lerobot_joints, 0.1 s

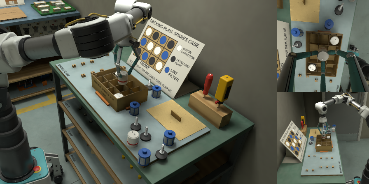R joints 123 44 -115 96 -70 84 62, 534 -172 148, 0 0 -100, -96 28 0, 38, tips 0 -26 198, 22 13 199, -22 13 199. Torso joints 299. Base. Camera 111 -1102 764, 39 72 -57, 90 -44 7
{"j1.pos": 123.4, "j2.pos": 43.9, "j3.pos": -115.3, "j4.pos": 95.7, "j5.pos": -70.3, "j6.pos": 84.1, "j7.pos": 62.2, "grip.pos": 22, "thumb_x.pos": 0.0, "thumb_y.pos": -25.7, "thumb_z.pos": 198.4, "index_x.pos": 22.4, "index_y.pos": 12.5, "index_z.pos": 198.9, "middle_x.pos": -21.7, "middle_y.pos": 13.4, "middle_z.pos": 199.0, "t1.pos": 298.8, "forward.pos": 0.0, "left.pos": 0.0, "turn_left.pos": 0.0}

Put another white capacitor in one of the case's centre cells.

{"j1.pos": 121.8, "j2.pos": 44.1, "j3.pos": -115.8, "j4.pos": 96.7, "j5.pos": -71.6, "j6.pos": 82.3, "j7.pos": 63.0, "grip.pos": 13, "thumb_x.pos": 0.0, "thumb_y.pos": -15.1, "thumb_z.pos": 195.9, "index_x.pos": 8.1, "index_y.pos": 4.7, "index_z.pos": 194.8, "middle_x.pos": -6.7, "middle_y.pos": 3.4, "middle_z.pos": 194.0, "t1.pos": 298.8, "forward.pos": -0.1, "left.pos": 0.2, "turn_left.pos": 0.0}
